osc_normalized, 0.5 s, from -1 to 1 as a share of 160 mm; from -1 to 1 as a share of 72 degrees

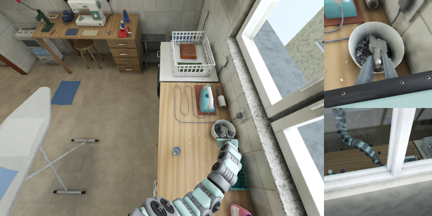R 700 -214 112, 66 0 -75, 38 -86 34, 21. Base. Camera 274 34 973, 39 24 -89, 53 -85 0

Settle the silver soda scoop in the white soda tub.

[0.000, 0.000, 0.000, 0.000, 0.000, 0.000, 0.99, 0.000, 0.000, 0.000]
